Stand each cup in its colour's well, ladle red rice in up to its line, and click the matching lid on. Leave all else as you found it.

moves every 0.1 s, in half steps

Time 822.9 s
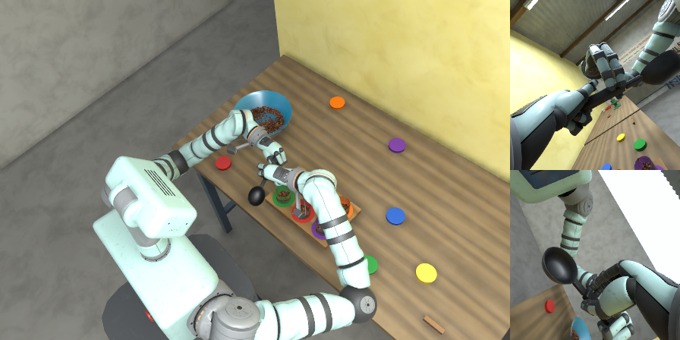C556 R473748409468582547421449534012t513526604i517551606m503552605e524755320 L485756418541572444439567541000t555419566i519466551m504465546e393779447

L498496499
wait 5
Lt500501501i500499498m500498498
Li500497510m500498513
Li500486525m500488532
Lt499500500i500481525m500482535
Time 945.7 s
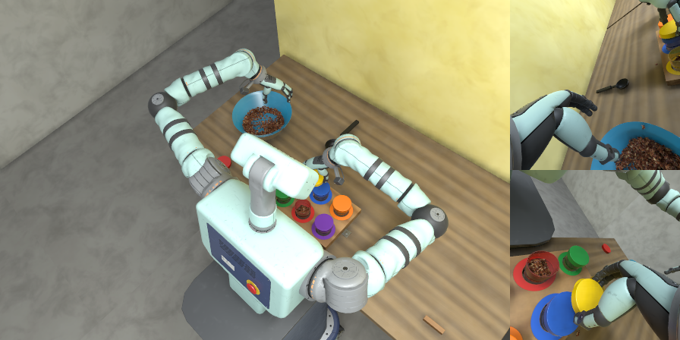C556 R506791434500600499408501539053t513507605i518573605m503573605e576760374 L480774503500600500400500500067t513501605i518420605m504421605e392737473

R442510555
R461514537504498502500
R480514519
R494508508
hold
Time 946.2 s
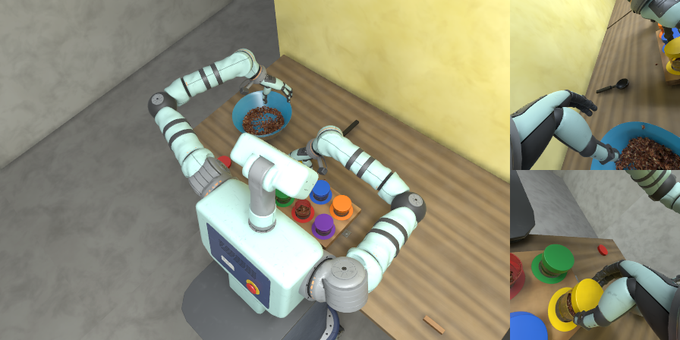C556 R496795443500600500407500537053t513507605i518573605m503573605e567762383 L481774503500600500400500500067t513501605i518420605m504421605e392737473

R500498497500500500500
hold
Rt501509500i499495500
hold
hold
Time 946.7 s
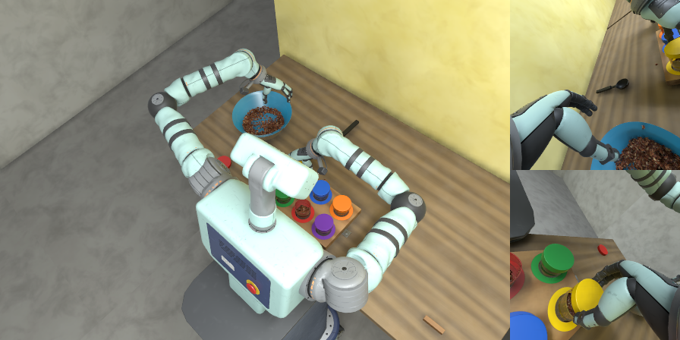C556 R496795443500600500407500537053t513507605i517573605m503573605e567762383 L480774503500600500400500500067t513501605i518420605m504421605e392737473

hold
hold
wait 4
R499502498489500493500
R497508500480500485500
R496510501480500485500
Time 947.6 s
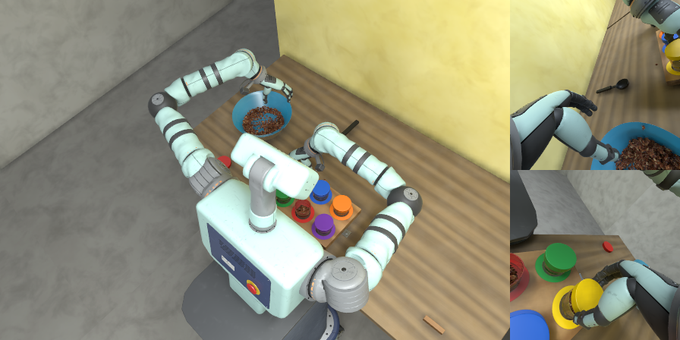C556 R496796443507599490407510536053t513507605i517573605m503573605e564759386 L481774503500600500400500500067t513501605i518420605m504421605e392737473

R497510500487500490500
R500506497493500495500
R502502493
R502500493
R502500493501500502500
